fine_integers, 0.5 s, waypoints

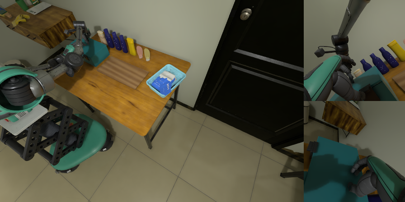R 671 91 828, 2 2 -100, 58 81 3, 27, tips 15 27 124, 24 69 125, 6 69 125, -10 40 66, -21 39 60. L 546 9 856, 78 -7 -62, -61 7 -79, 80, tips 15 1 124, 24 -94 125, 7 -94 125, -10 -40 66, -21 -39 60. Base. Camera 47 -903 1528, 43 29 -86, 47 -88 -7
67112,9058,82779,9597,29743,395,2743,1512,2695,12383,2369,6950,12548,602,6928,12538,-1003,4031,6617,-2145,3934,5985,54627,906,85577,-15959,17791,-8551,8000,1507,83,12401,2390,-9407,12537,680,-9427,12533,-991,-4000,6589,-2081,-3891,5960,0,0,0

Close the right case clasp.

67204,8704,80800,9629,29772,383,4125,1401,1295,12598,2369,6966,12582,601,6983,12546,-1044,4032,6547,-2098,3887,5920,55334,818,85352,-15976,17782,-8548,6674,1695,-156,12436,2386,-9423,12535,675,-9443,12534,-1008,-3993,6646,-2128,-3899,5988,-5,7,2
